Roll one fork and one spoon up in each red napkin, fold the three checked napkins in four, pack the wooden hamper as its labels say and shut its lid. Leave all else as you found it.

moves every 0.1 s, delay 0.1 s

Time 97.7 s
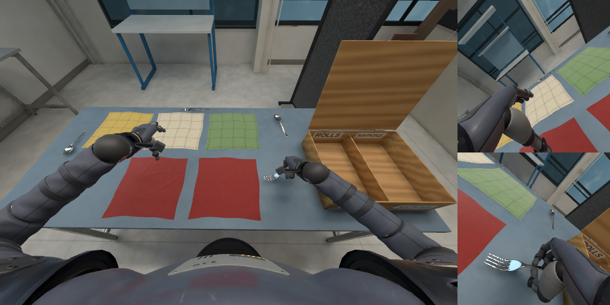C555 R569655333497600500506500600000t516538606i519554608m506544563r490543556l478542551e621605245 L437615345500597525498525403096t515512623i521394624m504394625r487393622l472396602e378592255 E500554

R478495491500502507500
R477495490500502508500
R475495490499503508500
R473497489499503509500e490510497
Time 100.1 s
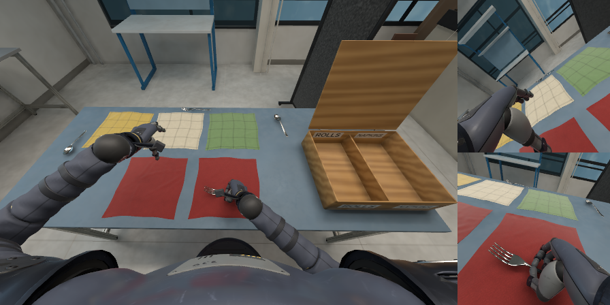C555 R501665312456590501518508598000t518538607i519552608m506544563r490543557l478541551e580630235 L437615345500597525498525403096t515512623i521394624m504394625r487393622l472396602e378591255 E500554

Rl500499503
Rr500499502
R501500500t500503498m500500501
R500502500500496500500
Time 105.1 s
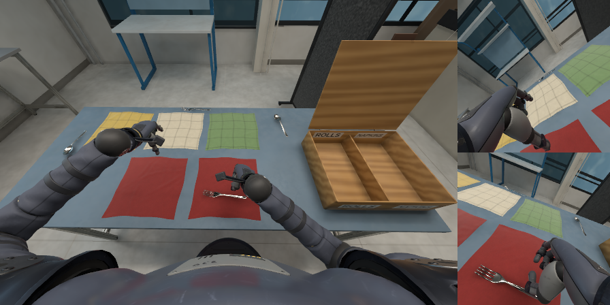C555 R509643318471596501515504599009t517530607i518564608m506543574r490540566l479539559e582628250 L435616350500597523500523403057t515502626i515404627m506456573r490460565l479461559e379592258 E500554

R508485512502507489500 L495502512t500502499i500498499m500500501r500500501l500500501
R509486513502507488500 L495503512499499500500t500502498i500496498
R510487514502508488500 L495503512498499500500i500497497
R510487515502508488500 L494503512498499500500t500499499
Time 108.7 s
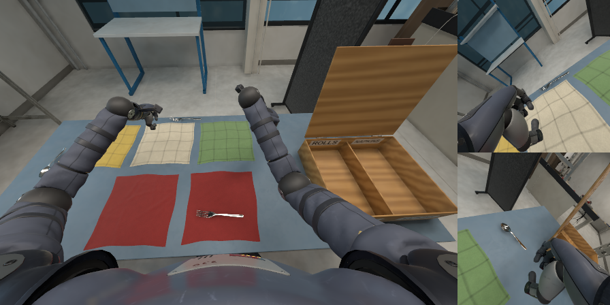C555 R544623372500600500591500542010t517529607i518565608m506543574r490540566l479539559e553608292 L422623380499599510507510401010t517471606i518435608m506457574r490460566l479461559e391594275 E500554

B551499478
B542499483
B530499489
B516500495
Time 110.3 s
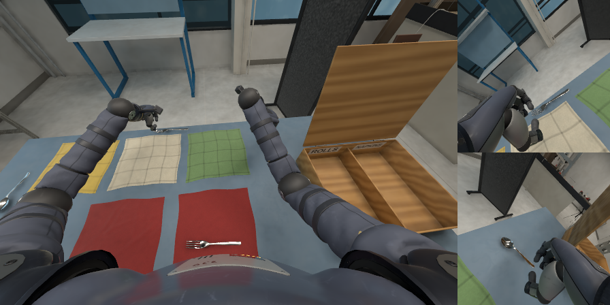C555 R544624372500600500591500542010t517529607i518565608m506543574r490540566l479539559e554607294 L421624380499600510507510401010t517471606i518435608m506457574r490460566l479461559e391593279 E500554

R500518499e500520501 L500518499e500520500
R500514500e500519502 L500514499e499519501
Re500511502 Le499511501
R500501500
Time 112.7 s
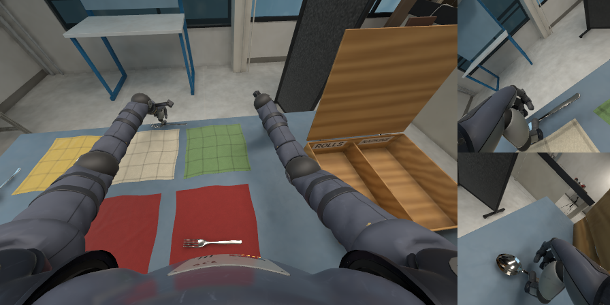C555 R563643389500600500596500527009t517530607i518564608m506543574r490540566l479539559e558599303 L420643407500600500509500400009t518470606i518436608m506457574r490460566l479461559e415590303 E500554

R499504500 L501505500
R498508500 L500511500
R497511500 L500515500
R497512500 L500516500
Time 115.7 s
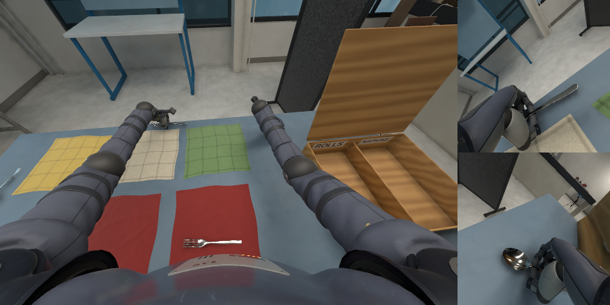C555 R562650389500600500596500527000t518536606i519553607m507543571r490540563l478540557e556599303 L420652407500600500509500400000t518462605i519448606m506457572r490460563l479461557e419591303 E500554

Rm500500497r500500497l500501498 Lm500500497l500500498
Rm500500497r500500497l500500498 L500500500m500500497r500500497l500500498
R500497500t500506497i500495497m500500497l500500498 L500498500t501496498i501503499m500500497r500500497l500500498
R500494500m500500497r500501498l500501498 L500495500i501504499m500500497l500499498
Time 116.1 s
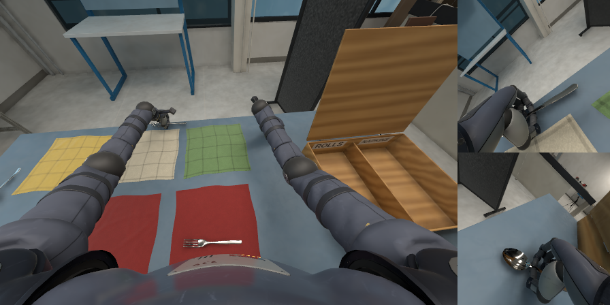C555 R562650389500600500596500527000t518536606i519553608m507543567r491540559l479541554e556599303 L420652407500600500509500400000t518461605i519449606m507456568r490460560l479461554e419591304 E500554

R500491500t500507497i501494497m500500497l500501498 L500491500t501495498m500500497r500499498l500499498
R500490500m500501498r499501498 L500489500i500504498
R500490500t501506497m500501498 L500489500i500504498m500499498r500499499l500499499
R501491499i501494496r499501499l500500499 L500490500t500495498r500499499l500499499
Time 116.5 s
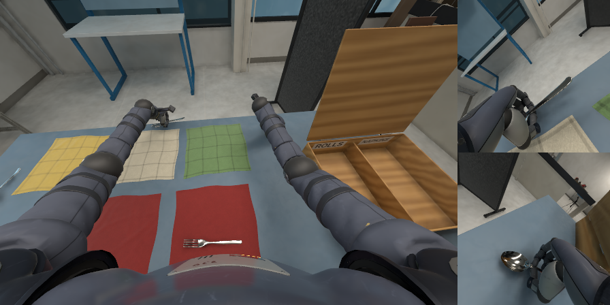C555 R562646389500600500596500527000t517537606i519553608m507544564r490541557l478541552e557599303 L420649406500600500509500400000t518460605i519450606m507456564r490459558l478459552e418591303 E500554

R501491500m500501499 L500490500m500499499
R500491500 L500490500r499499499
R500492500r500502499 L500492500t501497499i501503499r499499499
R500496499 Lt500498500i500502500m500500501r500499500
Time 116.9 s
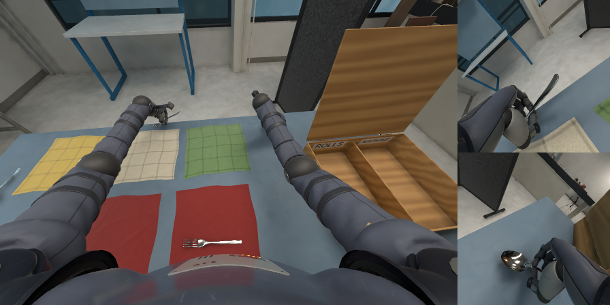C555 R562643389500600500596500527000t517537606i519553608m507545563r490541557l478542551e557598303 L420645407500600500509500400000t518460605i519450607m507455563r490458557l478458551e416590303 E500554

Lm500500502r500500501l501501501
R500500500 Lr500500502l501501502
Lm500501502
hold
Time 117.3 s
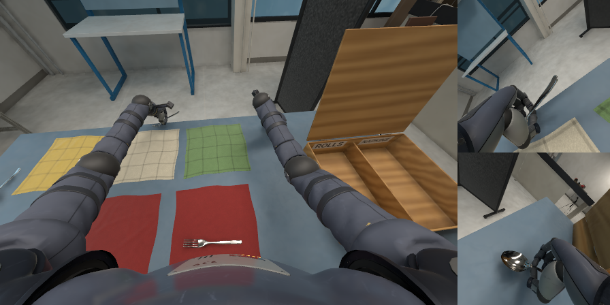C555 R562642389500600500596500527000t517537606i519553608m507545563r490543556l478541551e557598303 L420644406500600500509500400000t517461606i519449608m507455565r490458558l479459553e416590303 E500554

L501499500m500500502r500500501l500500501
hold
L501499500
hold
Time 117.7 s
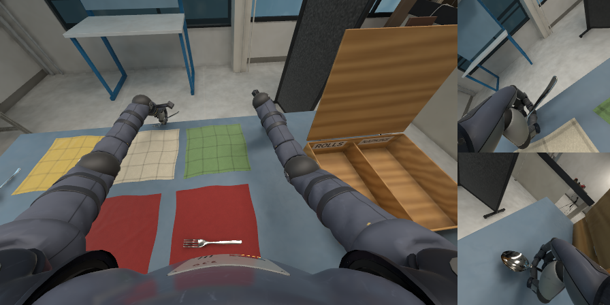C555 R562642389500600500596500527000t517537606i519553608m507545563r490543556l478541551e557598303 L420644407500600500509500400000t517461606i519449608m507456567r490458559l478459554e416590303 E500554

hold
L500499499
hold
L500502499
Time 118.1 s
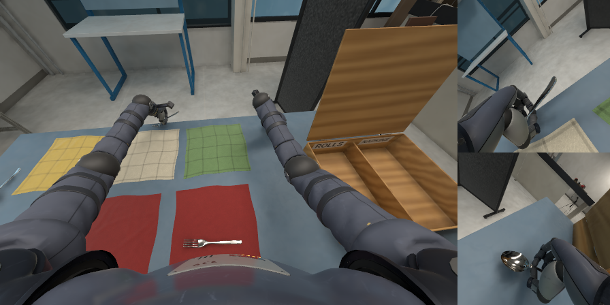C555 R562642389500600500596500527000t517537606i519553608m507545563r490543556l478541551e557598303 L420644406500600500509500400000t517461606i519449608m507456567r490458559l478459554e416590303 E500554

L500505500
L500507500
L500507499
L500508499
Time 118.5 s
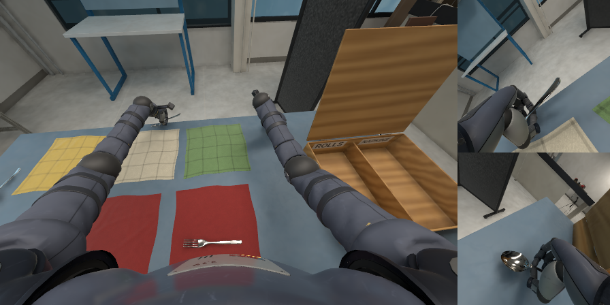C555 R562642389500600500596500527000t517537606i519553608m507545563r490543556l478541551e557598303 L420646406500600500509500400000t517461606i519449608m507456567r490458559l478459554e417590303 E500554

L500508499
L500507499
L500508499
L500507500t501497498
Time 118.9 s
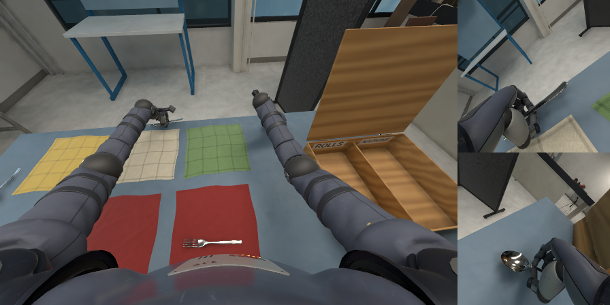C555 R562642389500600500596500527000t517537606i519553608m507545563r490543556l478541551e557598303 L420650406500600500509500400000t517461606i519449608m507456567r490458559l478459554e417591303 E500554

L501505500i501503498
Lt501496498i501504498m500500499r500500499l500500499
L500501499m500500498
Lr500499498
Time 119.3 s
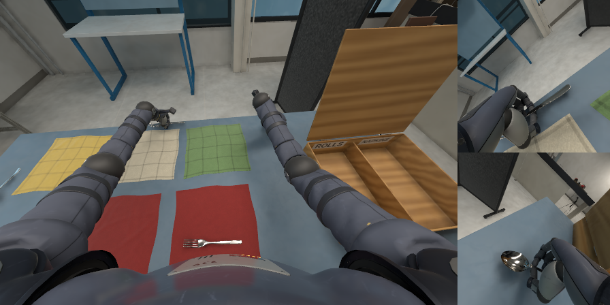C555 R562642389500600500596500527000t517537606i519553608m507545563r490543556l478541551e557598303 L420652406500600500509500400000t518460606i520449608m507456567r490458559l478459554e418592303 E500554

Lm500500498l500499499
hold
Lt500498498i500501498m500500502r500501501l501500501
Lt500502500i499495500m500500506r500502504l501501504
Lt500505500i499491500m500502508r500502507l501502506
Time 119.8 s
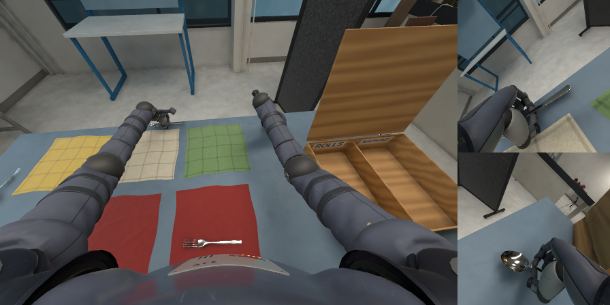C555 R562642389500600500596500527000t517537606i519553608m507545563r490543556l478541551e557598303 L420652406500600500509500400000t517461606i520449607m507456566r490458558l478459553e418592303 E500554

Li499492501m499500505l500501503
Lr500500504l500500502
Lt500504500i499496500m500500502r500500502l500500502
Lt500505501i499494500m500500502
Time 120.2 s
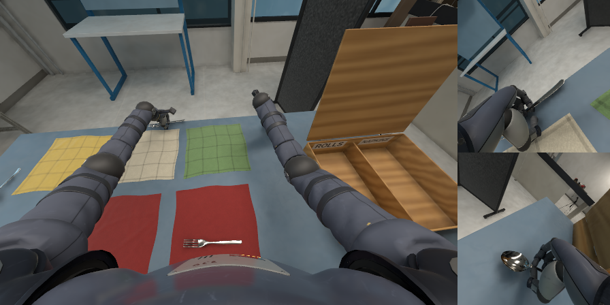C555 R562642389500600500596500527000t517537606i519553608m507545563r490543556l478541551e557598303 L420652406500600500509500400002t517465606i518440608m506456572r490459565l478460558e418592303 E500554

Li499494500
Rt502505498i502493496 Lt500503500i500497500
hold
Li500501500
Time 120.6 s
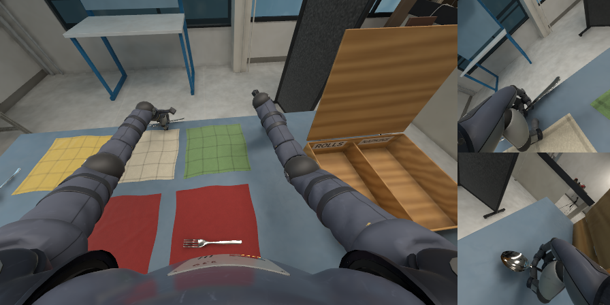C555 R562642389500600500596500527000t517537606i520553608m507545563r490543556l478541551e557598303 L420652406500600500509500400009t517470607i518435608m506456574r490460566l478460559e418592303 E500554

hold
hold
L500499498
L501499496
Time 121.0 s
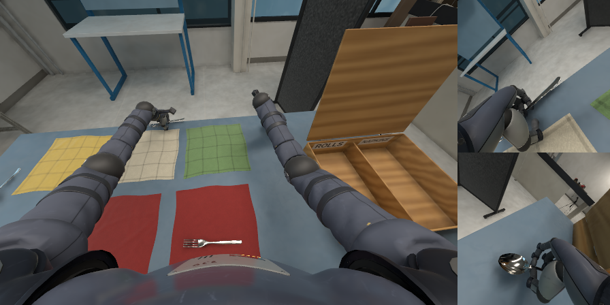C555 R562642389500600500596500527000t518536606i522552608m507545563r490543556l478541551e557598303 L420652406500600500509500400010t517471606i518435608m506456574r490460566l478460559e418592303 E500554

L501499494
L501498494
L500498493
L501498493
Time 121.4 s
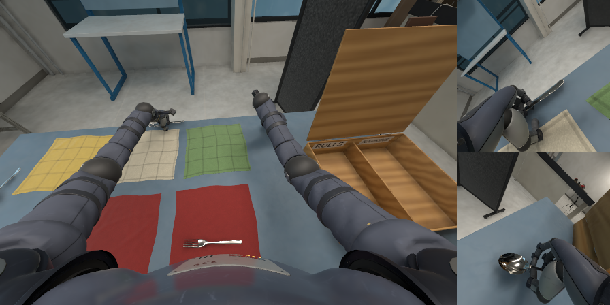C555 R562642389500600500596500527000t518536606i522552608m507545563r490543556l478541551e557598303 L421651404500600500509500400010t517471606i518435608m506456574r490460566l478460559e416594300 E500554

L501499494
L501499495t500503500i500497499
L500498496499500500500
L501497496498500500500t499504500i499497500
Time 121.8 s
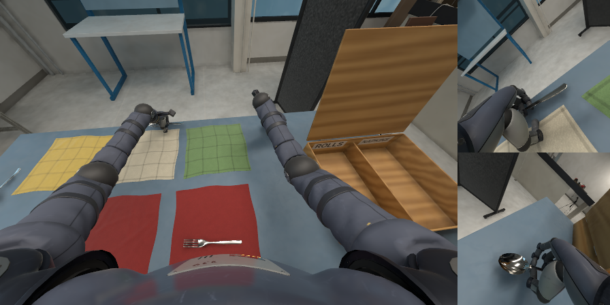C555 R562642389500600500596500527000t518536606i522552608m507545563r490543556l478541551e557598303 L421651401500600500509500400012t517472606i518434607m506456574r490460566l478460559e414595298 E500554

L501497496497500500500t499505500i499496500
L501498497497500500500i499496500
L501498497497501499500t499505500i499495500
Rt503506497i499493495 L501498496497501499500t500504500
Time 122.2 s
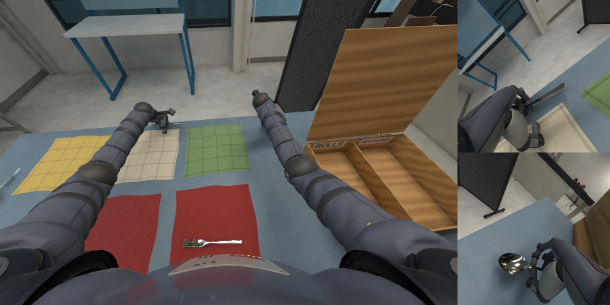C555 R562642389500600500596500527000t518536606i522552608m507545563r490543556l478541551e557598303 L421650400500600496509496400020t517477606i517429608m506456574r490460566l478460559e413595298 E500554

L500497496497500500500t499506501i499494500
L500497496t500504501i500496500
L500496497499500500500t499506503i499494503e495497499
L500496497t499503502i499497503
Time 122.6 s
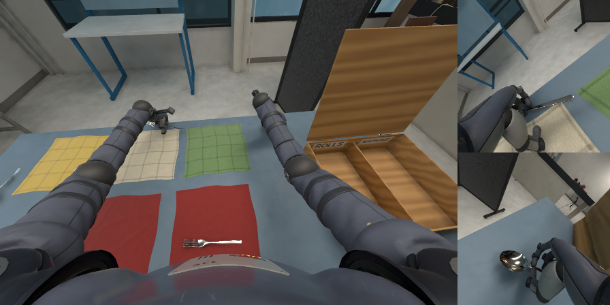C555 R562642389500600500596500527000t519536606i522552607m507545563r490543556l478541551e557598303 L421649398501600493508493401029t516483607i516423608m506456574r490460566l478460559e413594298 E500554

L500496497t499505506i499495506
L500497496i500496506
L500496497t500505507i500495507
L501495497t500503504
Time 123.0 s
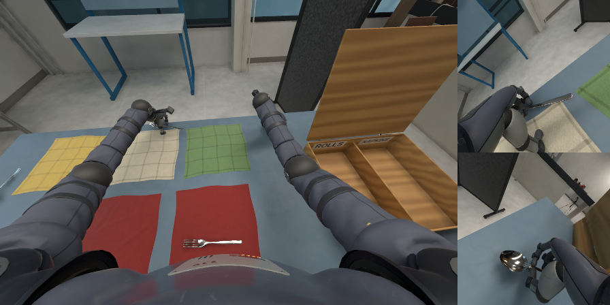C555 R562642389500600500596500527000t519536606i522552607m507545563r490543556l478541551e557598303 L421647397501600492508492401038t515489613i515416616m506456574r490460566l478460559e411594297 E500554

L501495497t500505508i500496507
L500496497t500503506
hold
hold
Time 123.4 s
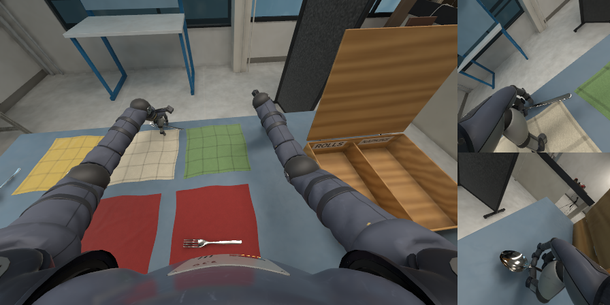C555 R562642389500600500596500527000t519536606i522552607m507545563r490543556l478541551e557598303 L421645395501600492508492401046t515495622i515411623m506456574r490460566l478460559e409594296 E500554

Lt500501501
hold
Lt500499498i500503495
L498499503501503500500t500496492i500505492
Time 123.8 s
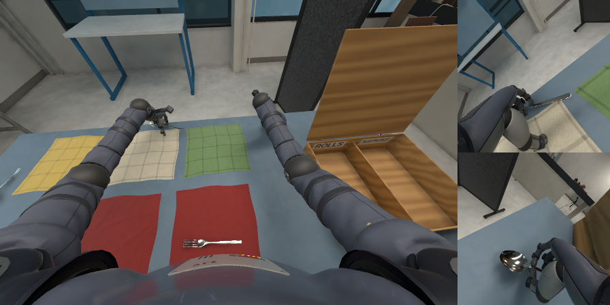C555 R562642389500600500596500527000t519536606i522552607m507545563r490543556l478541551e557598303 L421646395501600492508492401046t515495623i515411623m506456574r490460566l478460559e409594296 E500554

L497499506502506500500t500494489i500508487
L495499508502509500500t501490489i501506493
L495499510503510500500t500495499i500503500m500500499r500500499l500500499
L495499511504511500500t500497495i500502496m500500501r500500501l500501500
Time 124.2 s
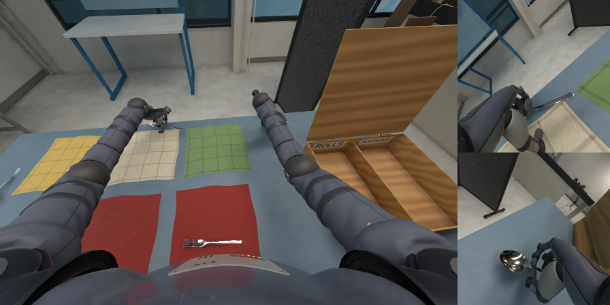C555 R562642389500600500596500527000t519536606i522552607m507545563r490543556l478541551e557598303 L420645398500600495498495400032t516486611i516421612m506456574r490460566l478460559e409593297 E500554

L495500510503511500500t501491495i501510495m500500501r500500501
L495499509503510500500
L496500507503508500500t501491498i501509499
Lt501492499
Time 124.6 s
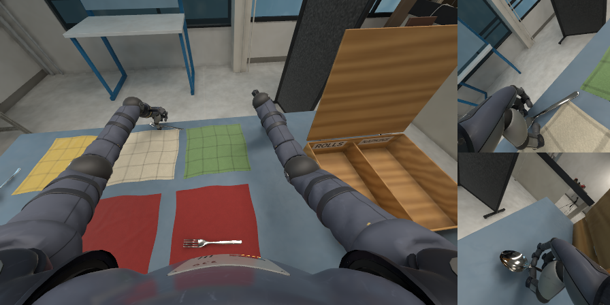C555 R562642389500600500596500527000t519536606i522552607m507545563r490543556l478541551e557598303 L418645403500600499483499401019t516477607i517430608m506456575r490460566l478461559e411590300 E500554

L499500501i501505500
L500505500t500504500i500502500r500500499
L500510500t500504499i501505498m500500498r500500498l501499499
L500513500t500499500i500502500m500500499r499500500l501500500
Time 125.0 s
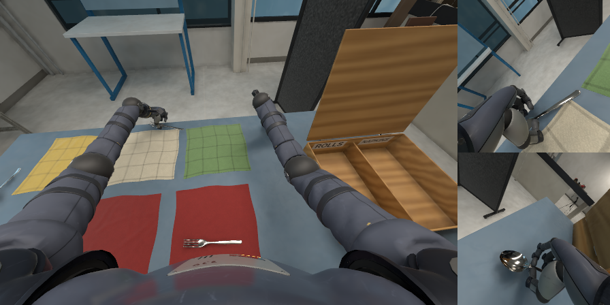C555 R562642389500600500596500527000t519536606i522552607m507545563r490543556l478541551e557598304 L417647403500600500481500402013t517474606i518435608m506456574r490460566l478461559e412590301 E500554

L501512500t500497500m500500501r500500501
L500507499t501496500m500500501r500500501l500500501
L500502499t500499499i500502499
Lt500498500i499500500
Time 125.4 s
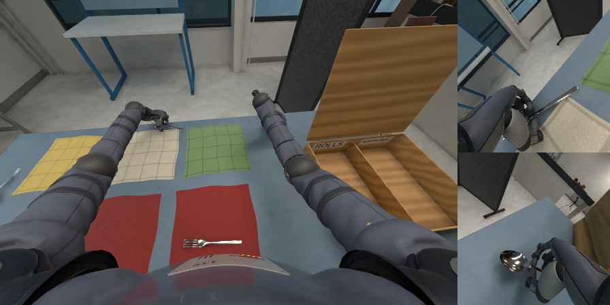C555 R562642389500600500596500527000t519536606i522552607m507545563r490543556l478541551e557598303 L417651403500600500481500402010t518471606i518436608m506457574r490460566l479461560e414590302 E500554

Li500502499r500500499l500500499
Ri499494496 Lt500497501i500504501r500500499l501500500
Lt500496500r500501500l501500500
Lt500496500i500505500r500500501
Lt500497500i501506500
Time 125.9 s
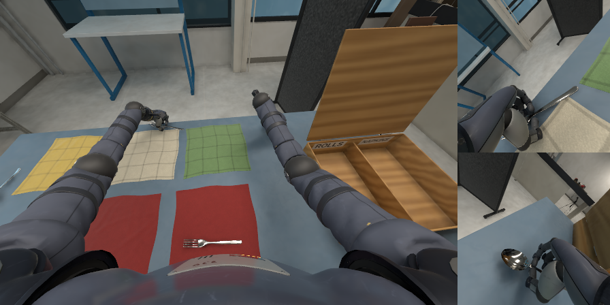C555 R562642389500600500596500527000t519536606i521552607m507545563r490543556l478541551e557598303 L417651403500600500481500402006t517469607i518439608m506457574r490460566l479461559e414590302 E500554

Lt500498500i501506500
Lt500498500i501505500
Lt500497500i500504499
Lt500500499i500502498r500500499
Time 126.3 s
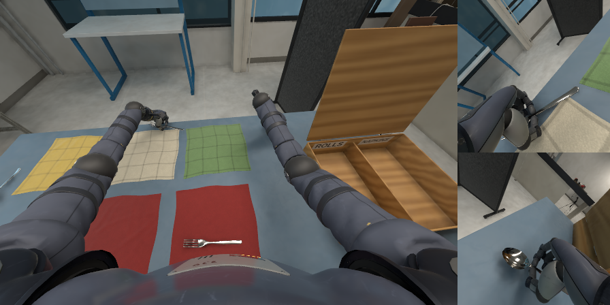C555 R562642389500600500596500527000t520536606i520552607m507545563r490543556l478541551e557598303 L417651403500600500481500402000t517465607i519446609m506457574r490460566l479461560e414590302 E500554

Lt501498497i501504497m500500497r500500497l500500498
Ll500500497
Lt501496498i501504498m500500497r500500497
L500500500m500500497r500500497l500500497
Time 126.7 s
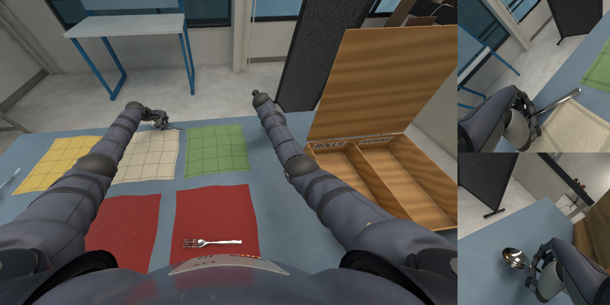C555 R562642389500600500596500527000t520536606i520552607m507545563r490543556l478541551e557598303 L417651403500600500481500402000t518465605i519447607m506456572r490460564l479461558e414590302 E500554

Lt500497499m500500497r500500497
Lm500500497r500500497l501499498
Lm500500497r500499497l501499498
Lt500496498i500504498m500500497l500499498
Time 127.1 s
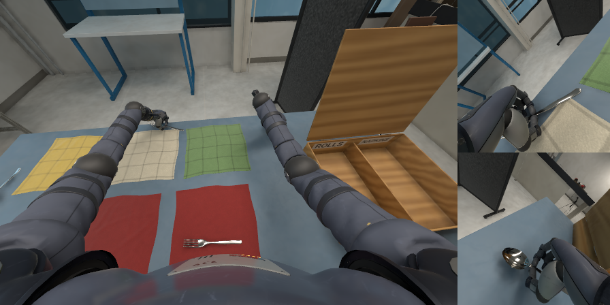C555 R562642389500600500596500527000t520536606i520552607m507545563r490543556l478541551e557598304 L417651403500600500481500402000t518464605i520447607m506456568r490460561l479461555e414590302 E500554

L500496499t500494498i500505498m500500497r500499498
L500492498l500499498
Rt500506497i501495497 L500491498i501505498m500499498r499499498
L500490499i501505497l500499499
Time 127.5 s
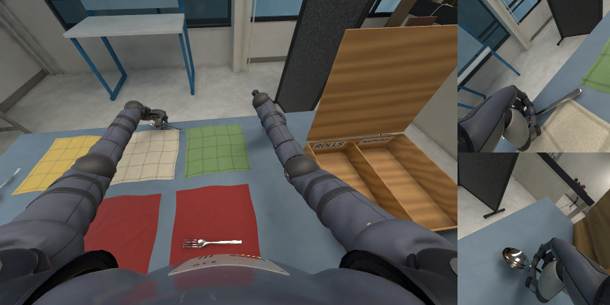C555 R562642389500600500596500527000t520536606i520552607m507545563r490543556l478541551e557598303 L417649403500600500481500402000t517464606i519448608m506456564r490459558l479459552e413591301 E500554

L501490499r500499499
L500490499r500499499
L500494499
hold
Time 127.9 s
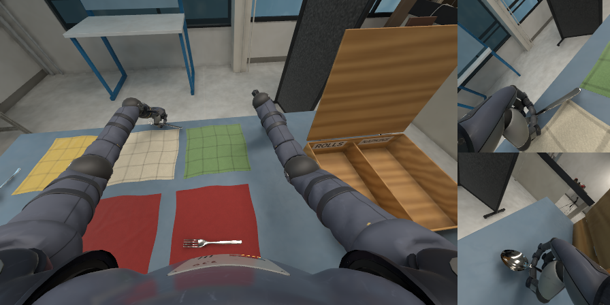C555 R562642389500600500596500527000t519536606i521552608m507545563r490543556l478541551e557598303 L417645403500600500481500402000t517464606i519448608m506455563r490458556l478458551e411590300 E500554

hold
R495498498500497500500t501507497i500493496 L501497494t501494497i501506497
R490496496500494500500t501508497 L502495488t501493496i501506496
R487494494500493500500t501508496 L501494484500499499500
